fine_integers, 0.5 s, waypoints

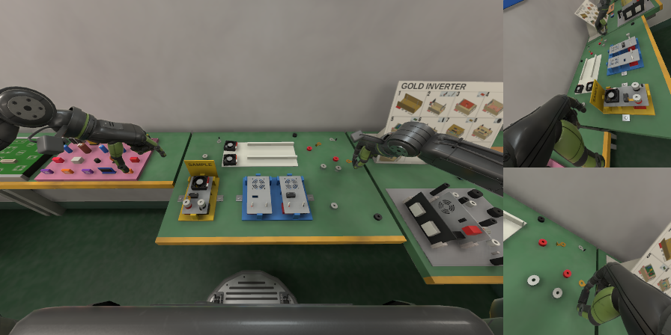R 504 -379 47, 0 0 -100, 97 -24 0, 12, tips 15 28 124, 15 67 125, 7 43 67, -10 41 61, -22 40 54. L 419 303 147, 0 0 -100, -58 82 0, 59, tips 15 4 124, 15 -97 125, 7 -44 74, -10 -40 66, -21 -39 59. Base. Head 0 50. Camera 98 0 500, 64 0 -77, 0 -100 0
50419,-37940,4676,-24773,-19298,-39,1222,1502,2794,12445,1532,6681,12544,674,4350,6748,-977,4066,6056,-2165,4046,5449,41881,30273,14668,9534,-29928,27,5907,1456,352,12413,1484,-9735,12513,659,-4374,7406,-1008,-4020,6575,-2137,-3908,5932,0,0,0,-16,8724

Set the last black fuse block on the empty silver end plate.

45799,-25404,6120,-17669,-25957,-33,0,1588,3314,12351,1592,6160,12442,666,4346,6787,-992,3996,6094,-2103,4019,5484,41855,30296,14669,9534,-29925,45,5942,1474,425,12409,1485,-9728,12514,660,-4381,7359,-1012,-4028,6571,-2107,-3900,5938,-2,-6,2,-20,8724
